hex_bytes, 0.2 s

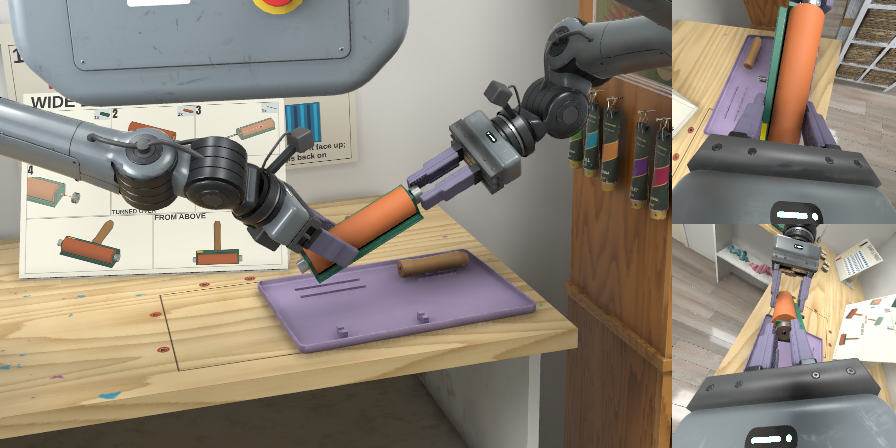R 95 411 1305, -86 42 -28, -49 -56 67, 21. L -22 468 1276, 64 61 47, 41 25 -88, 52. Base. Camera 1444, -1 33 94, 100 4 0

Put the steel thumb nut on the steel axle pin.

8027F87F88038022F09E880F8048116B580677FDEF800800800
